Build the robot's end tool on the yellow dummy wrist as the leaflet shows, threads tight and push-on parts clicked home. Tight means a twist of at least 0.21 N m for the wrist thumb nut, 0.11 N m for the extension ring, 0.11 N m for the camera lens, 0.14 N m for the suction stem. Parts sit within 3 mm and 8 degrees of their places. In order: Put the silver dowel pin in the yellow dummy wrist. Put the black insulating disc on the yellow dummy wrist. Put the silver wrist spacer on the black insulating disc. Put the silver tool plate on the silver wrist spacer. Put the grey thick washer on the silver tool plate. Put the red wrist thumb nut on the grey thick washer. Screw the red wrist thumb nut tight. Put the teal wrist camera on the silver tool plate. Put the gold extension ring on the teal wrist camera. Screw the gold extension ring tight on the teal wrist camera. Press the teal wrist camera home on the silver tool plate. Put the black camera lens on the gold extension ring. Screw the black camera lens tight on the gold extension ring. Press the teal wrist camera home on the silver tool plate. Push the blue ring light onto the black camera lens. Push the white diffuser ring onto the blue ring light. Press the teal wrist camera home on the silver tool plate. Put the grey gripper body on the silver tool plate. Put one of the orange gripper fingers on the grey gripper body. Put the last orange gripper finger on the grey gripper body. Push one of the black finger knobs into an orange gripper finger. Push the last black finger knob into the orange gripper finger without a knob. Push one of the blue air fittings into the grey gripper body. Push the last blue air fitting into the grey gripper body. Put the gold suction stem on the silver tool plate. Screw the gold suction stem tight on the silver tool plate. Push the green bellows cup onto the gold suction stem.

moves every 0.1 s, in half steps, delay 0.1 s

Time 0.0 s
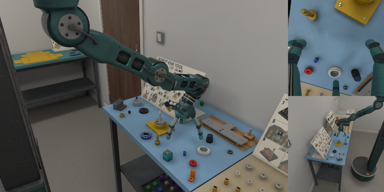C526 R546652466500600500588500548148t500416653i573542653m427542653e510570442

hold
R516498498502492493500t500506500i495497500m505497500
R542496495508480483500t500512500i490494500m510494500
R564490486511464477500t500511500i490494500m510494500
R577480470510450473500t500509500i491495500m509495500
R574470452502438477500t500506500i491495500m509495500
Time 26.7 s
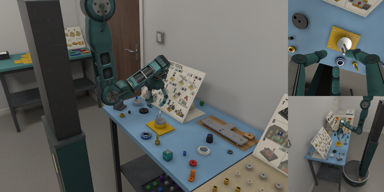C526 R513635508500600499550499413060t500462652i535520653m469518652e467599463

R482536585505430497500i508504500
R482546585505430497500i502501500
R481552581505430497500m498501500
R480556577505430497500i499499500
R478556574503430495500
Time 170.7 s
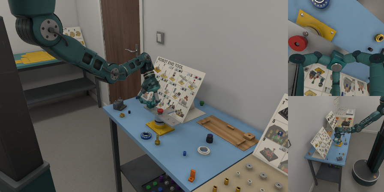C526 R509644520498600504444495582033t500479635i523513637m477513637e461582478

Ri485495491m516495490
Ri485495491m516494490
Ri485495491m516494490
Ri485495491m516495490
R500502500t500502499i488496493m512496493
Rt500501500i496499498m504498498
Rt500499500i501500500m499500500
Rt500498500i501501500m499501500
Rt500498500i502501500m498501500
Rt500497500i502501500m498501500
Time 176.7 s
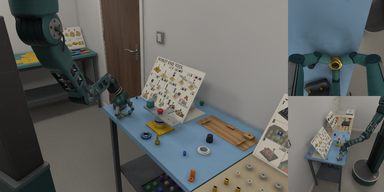C526 R467671531500600500401500485024t500478636i517510636m483510636e433602466

R500474500
R502448500
R510424498500496500500
R521410493498494500500
R536408489498488500500
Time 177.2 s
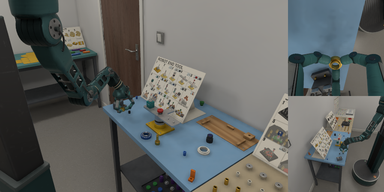C526 R469655531500600500402500482024t500478636i517510636m483510636e434603464

R554416486500482500500
R570430482500478500500
R581444477500474500500
R588458473500470500500
R594468472500470500500
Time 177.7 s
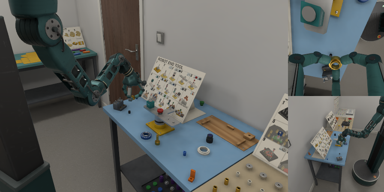C526 R489638525500600500408500461024t500478636i517510636m483510636e443601463

R591476475500472500500
R583486477500474498500
R563502482500478498500
R542514487500486500500
R521512493500494500500
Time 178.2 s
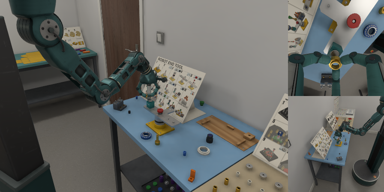C526 R508636520499600499418499442024t500478636i517510636m483510636e453599462

hold
hold
hold
hold
Ri492495495m508495495
R500504500502498500500t500504498i493496496m507495496
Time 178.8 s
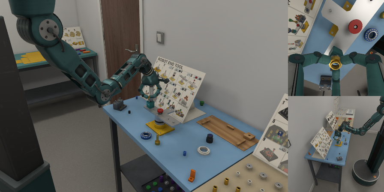C526 R509637519500600500419500442024t500478636i517510636m483510636e454599461

R498508500m507496496
R498510500t500503498i494496497m506496497
R500508500i494496497
R500508500i494496497m506496497
R500508500
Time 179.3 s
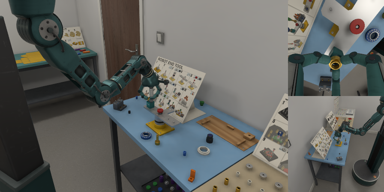C526 R509639519500600500419500441024t500478635i517510637m483510637e453599461

Ri495496497m506496497
hold
Rt500503499m505496497
hold
R500502500500508500500
R500502500500544500500
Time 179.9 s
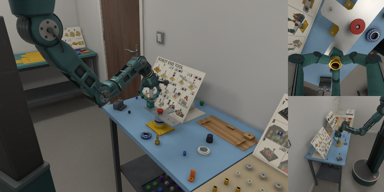C526 R509639519500600501418500443024t500478636i517510637m483510637e453599461

R499502502498584500500
R499502502498604500500
R499502502500608500500
R501502504500608500500
R501502504498608500500
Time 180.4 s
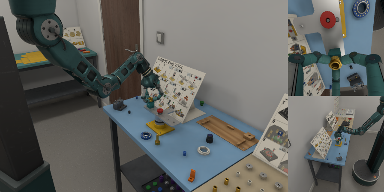C526 R509639520500600501408499539024t500478636i517510637m483510637e455592471

R501502504498608500500
R501502504498608500500
R503502503498602500500
R503502503500596500500
R500500502500568502500
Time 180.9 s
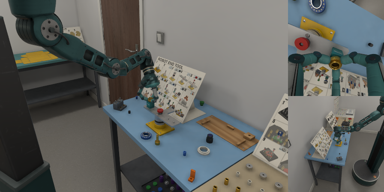C526 R509639520501600500470500595024t500478636i517510636m483510636e465573484

R500500500500528502500
R500502500500506502500
hold
hold
Ri496496497m504496497
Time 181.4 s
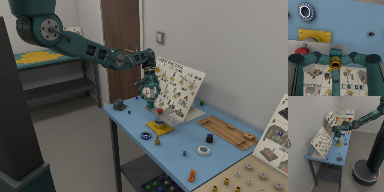C526 R509639520500600500483500598024t500478636i517510636m483510636e467570485

Rt500501499i498498499m502498499
Rt500499500i500500501m500500501
Ri501500500m499500500
Rt500498500i501501500m499501500
Rt500498500i502501499m498501499
Rt500496500i503502500m497502500
Rt500498500
Rt500500501i503502500m497502500
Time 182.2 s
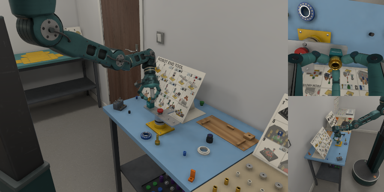C526 R509640520500600500483500598032t500473636i520512637m480512637e467570485

hold
hold
R500498502500470500500
R500498502500430500500
R500500498500406500500
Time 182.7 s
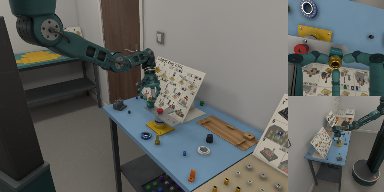C526 R509639521499600500451499587035t500474637i523513637m477513637e464576483

R499498496500398500500
R497498497500394498500
R500500498500392498500
R501500498500392500500
R501498498500392500500
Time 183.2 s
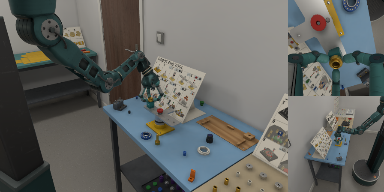C526 R509639520499600500400499505035t500474637i523513637m477513637e454593470

R500498498502394500500
R499498496502394500500
R501498498500416500500
R502500500500458500500
hold
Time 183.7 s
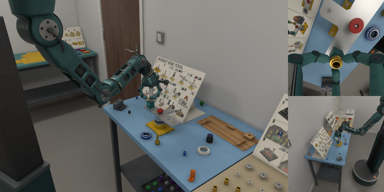C526 R509638520500600500419500441035t500474637i523513637m477513637e454599461

hold
hold
hold
R500500498
R500500498
R500500498
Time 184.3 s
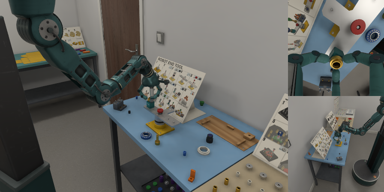C526 R509639520500600500419500441035t500474637i523513637m477513637e454599461

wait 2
Rt500506500i495497500m504497500
hold
Rt500505500m504497500
Rt500499500i495497500m505497500
Rt500500499i498499499m502499499
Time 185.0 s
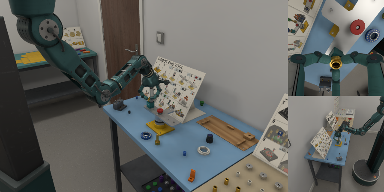C526 R509639520500600500419500441026t500478637i518511637m481511637e454599461

Rt500502497i496498497m504498497
Rt500504497i495497496m505497496
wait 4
R500502500
R500502500500524500500
R500504500500568500500
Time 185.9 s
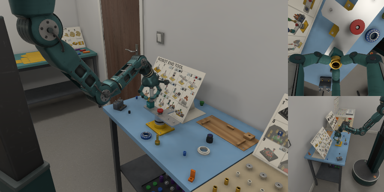C526 R509639519500600500418500443024t500479636i517510636m482510636e453599462

R500504500500598500500
R500502500500606498500
R500502500498608500500
R500502502498608500500
R500502502500608500500
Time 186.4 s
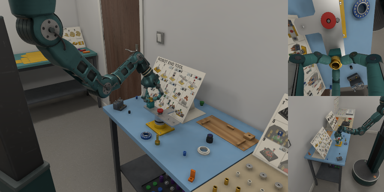C526 R509639520499600500405499530024t500479636i517510636m482510636e456591473

R500502500500608500500
R502500500500608500500
R502502501498608500500
R502502500498584500500
R502500500500540500500t500502500i496497498m504496498
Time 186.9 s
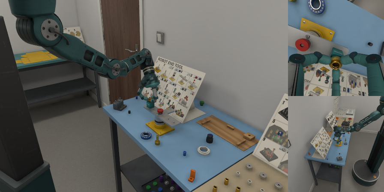C526 R509639520500600500478500598025t500479635i517510636m482510636e466572484

R502500500500510500500i496497498m504496498
Ri496496498m504496498
R500502500t500502499i496496497m504496497
Rt500501500i498498499m502498499
Rt500500499i500500501m501500500
Rt500499500i501501500m499500500
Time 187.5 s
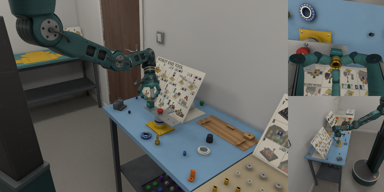C526 R509639520500600500482500598026t500478636i518511636m481511636e467571485

Rt500498500i501501500m499501500
Rt500497500i502501499m498501499
Rt500497500i502501500m497502500
Ri502501500
Ri502501500
R500500500500476500500
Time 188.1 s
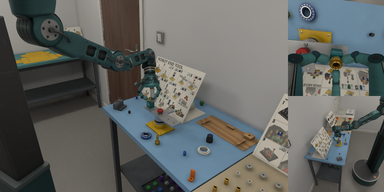C526 R509639520500600500482500598033t500475636i521512636m478513636e467571485

R500500500500434500500i501501500
R500500500500404500500
R500498498500392500500
R498498499500392500500
R500500498500392500500
